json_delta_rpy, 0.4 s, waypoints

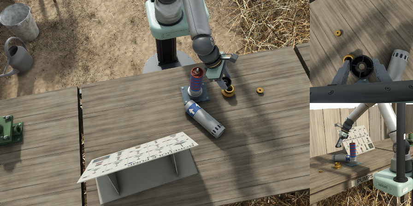R 585 139 185, 25 44 -86, 87 -49 1, 49. Base. Camera 1102 -170 1124, -45 1 -89, 17 98 -8

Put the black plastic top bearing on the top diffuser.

{"arm": {"position": {"x": -39.8, "y": -63.0, "z": 52.5}, "rotation": {"roll": 0.0, "pitch": 0.0, "yaw": -0.5}, "grip": 0.31}, "base": {"forward": 0.0, "left": 0.1, "turn_left": 0.0}}
